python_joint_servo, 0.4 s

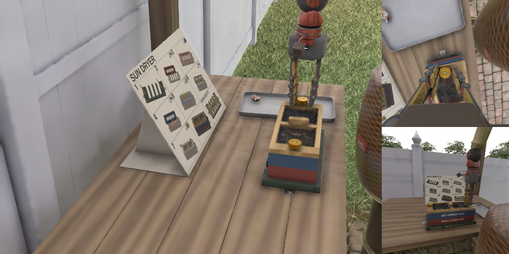R joints 11 -6 39 124 0 23 110, 362 -64 127, 0 0 -100, -86 51 0, 36. Torso joints 290. Camera 737 1114 672, -4 -88 -47, -100 6 -2
arm.servo_j([0.192, -0.098, 0.673, 2.160, -0.002, 0.408, 1.919])
arm.gripper.move(0.036)
torso.move(0.290)

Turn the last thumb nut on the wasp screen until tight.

arm.servo_j([0.191, -0.098, 0.672, 2.161, -0.003, 0.408, 1.037])
